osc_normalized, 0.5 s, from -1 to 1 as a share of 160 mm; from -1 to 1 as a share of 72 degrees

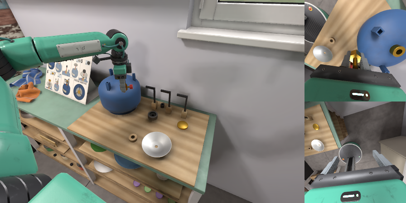R 488 -208 435, 0 0 -100, 0 -100 0, 110. L 562 433 214, 0 0 -100, 82 57 0, 29. Base. Head 29 38. Camera 130 42 572, 69 38 -62, 48 -88 0

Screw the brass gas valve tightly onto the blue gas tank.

[0.000, 0.000, 0.000, 0.000, 0.000, 0.000, -1.00, 0.136, 0.141, 0.118, -0.003, 0.002, 0.289, 1.00, 0.000, 0.000, 0.000, 0.000, 0.000]
